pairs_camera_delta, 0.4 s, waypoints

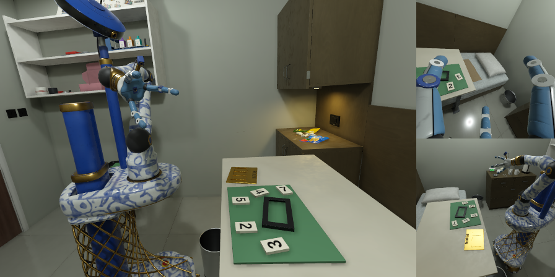R -158 -115 557, 75 40 -53, -66 36 -66, 142, tips 0 -82 147, 71 41 147, -71 41 147. Base. Camera 462, -8 -97 -24

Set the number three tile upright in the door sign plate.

position x=-1 y=+0 z=+1 rotation rx=-0.1 ry=+0.0 rz=+0.0 | base forward=+10 left=-15 turn_left=+0.0
